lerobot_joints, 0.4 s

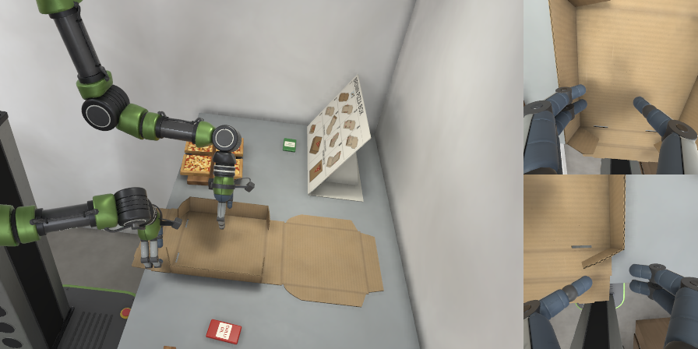R joints -24 -17 106 31 -72 101, 361 -62 883, 17 -8 -98, 7 -99 10, 46, tips 0 -32 131, 12 31 132, -12 31 132. L joints -7 7 84 38 -85 94, 515 103 897, 4 2 -100, -1 -100 -2, 66, tips 0 41 145, 12 -43 147, -12 -41 147. Torso joints 777. Base. Camera 599 -809 1828, 1 77 -64, 99 6 9
{"right_j1.pos": -23.5, "right_j2.pos": -16.9, "right_j3.pos": 106.5, "right_j4.pos": 31.2, "right_j5.pos": -71.6, "right_j6.pos": 100.6, "right_grip.pos": 37, "right_thumb_x.pos": 0.0, "right_thumb_y.pos": -32.3, "right_thumb_z.pos": 130.7, "right_index_x.pos": 11.5, "right_index_y.pos": 31.2, "right_index_z.pos": 131.9, "right_middle_x.pos": -11.5, "right_middle_y.pos": 31.3, "right_middle_z.pos": 131.9, "left_j1.pos": -7.0, "left_j2.pos": 7.4, "left_j3.pos": 83.9, "left_j4.pos": 38.2, "left_j5.pos": -85.2, "left_j6.pos": 94.3, "left_grip.pos": 52, "left_thumb_x.pos": 0.0, "left_thumb_y.pos": 40.9, "left_thumb_z.pos": 145.3, "left_index_x.pos": 11.5, "left_index_y.pos": -42.8, "left_index_z.pos": 146.7, "left_middle_x.pos": -11.5, "left_middle_y.pos": -41.3, "left_middle_z.pos": 146.8, "t1.pos": 777.2, "forward.pos": 0.0, "left.pos": 0.0, "turn_left.pos": 0.0}

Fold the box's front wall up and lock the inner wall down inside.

{"right_j1.pos": -38.8, "right_j2.pos": -18.6, "right_j3.pos": 110.8, "right_j4.pos": 20.5, "right_j5.pos": -76.0, "right_j6.pos": 99.9, "right_grip.pos": 45, "right_thumb_x.pos": 0.0, "right_thumb_y.pos": -37.7, "right_thumb_z.pos": 136.5, "right_index_x.pos": 11.5, "right_index_y.pos": 36.6, "right_index_z.pos": 137.8, "right_middle_x.pos": -11.5, "right_middle_y.pos": 37.3, "right_middle_z.pos": 137.9, "left_j1.pos": -6.3, "left_j2.pos": 6.2, "left_j3.pos": 87.7, "left_j4.pos": 32.0, "left_j5.pos": -89.7, "left_j6.pos": 96.2, "left_grip.pos": 52, "left_thumb_x.pos": 0.0, "left_thumb_y.pos": 41.8, "left_thumb_z.pos": 141.4, "left_index_x.pos": 11.5, "left_index_y.pos": -41.3, "left_index_z.pos": 142.5, "left_middle_x.pos": -11.5, "left_middle_y.pos": -40.9, "left_middle_z.pos": 142.3, "t1.pos": 777.3, "forward.pos": 0.1, "left.pos": 0.0, "turn_left.pos": 0.0}
